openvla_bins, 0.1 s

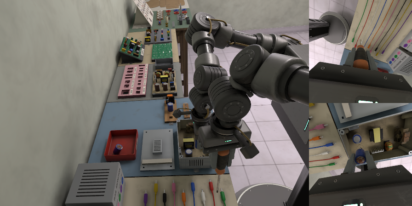R 172 150 894, 7 79 61, 3 -61 79, 29. L 174 155 609, 10 79 61, -99 16 -5, 29. Camera 782, -10 -79 -61

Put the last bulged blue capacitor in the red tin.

109 124 133 128 119 139 0 128 128 128 128 128 128 1
